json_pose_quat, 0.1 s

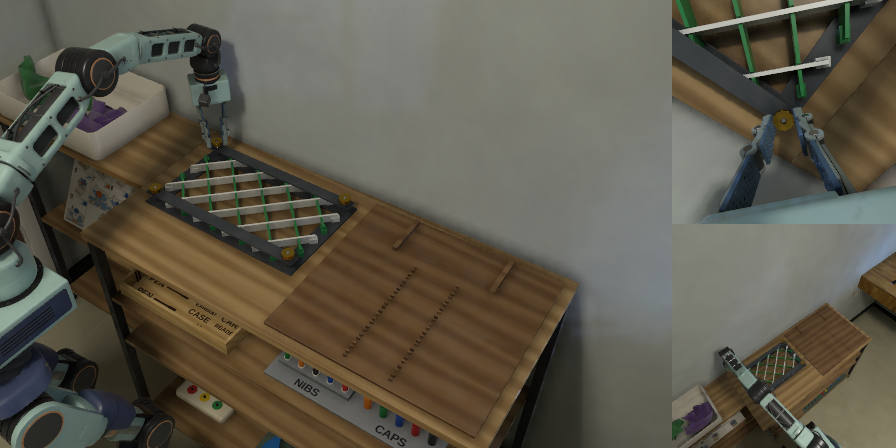R 709 74 59, 0 0 -100, -77 64 0, 28. Base. Camera -381 -1044 1147, 61 41 -67, 56 -83 0
{"arm": {"position": [0.709, 0.074, 0.059], "rotation": [0.003, -0.425, 0.905, 0.001], "gripper": 0.028}, "base": [0.000, 0.000, 0.000]}

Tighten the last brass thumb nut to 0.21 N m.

{"arm": {"position": [0.707, 0.073, 0.059], "rotation": [-0.002, -0.205, 0.979, -0.001], "gripper": 0.000}}
